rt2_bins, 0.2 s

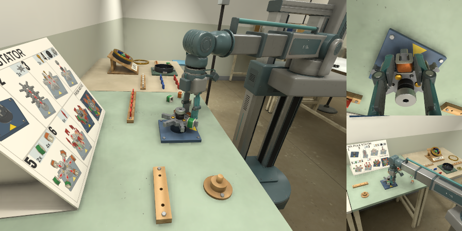R 321 -639 910, 0 0 -100, 87 49 0, 31. Camera 885 -799 1204, -87 16 -47, 14 99 7

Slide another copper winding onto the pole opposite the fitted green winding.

0 128 128 131 128 128 128 148
